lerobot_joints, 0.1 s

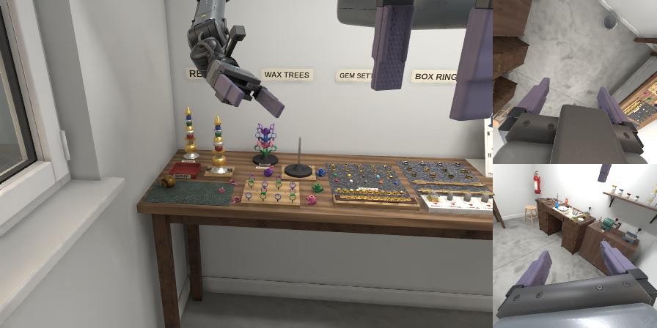R joints 79 43 -115 117 -5 25 -146, 320 48 454, -27 92 -28, 86 36 36, 94. L joints 16 123 -14 133 -70 25 129, 292 448 562, 0 0 -100, 0 -100 0, 94. Torso joints 758. Base. Camera 514 715 628, -23 -89 -39, -97 25 -1
{"right_j1.pos": 79.2, "right_j2.pos": 43.4, "right_j3.pos": -114.8, "right_j4.pos": 117.5, "right_j5.pos": -4.6, "right_j6.pos": 24.7, "right_j7.pos": -145.6, "right_grip.pos": 100, "left_j1.pos": 15.9, "left_j2.pos": 122.7, "left_j3.pos": -14.5, "left_j4.pos": 133.2, "left_j5.pos": -70.1, "left_j6.pos": 25.0, "left_j7.pos": 128.8, "left_grip.pos": 100, "t1.pos": 757.9, "forward.pos": 0.0, "left.pos": 0.0, "turn_left.pos": 0.0}

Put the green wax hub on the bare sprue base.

{"right_j1.pos": 69.5, "right_j2.pos": 49.7, "right_j3.pos": -114.3, "right_j4.pos": 117.0, "right_j5.pos": 0.7, "right_j6.pos": 23.2, "right_j7.pos": -145.2, "right_grip.pos": 100, "left_j1.pos": 15.9, "left_j2.pos": 122.7, "left_j3.pos": -14.5, "left_j4.pos": 133.3, "left_j5.pos": -70.1, "left_j6.pos": 25.0, "left_j7.pos": 128.8, "left_grip.pos": 100, "t1.pos": 757.9, "forward.pos": 0.0, "left.pos": 0.0, "turn_left.pos": 0.0}
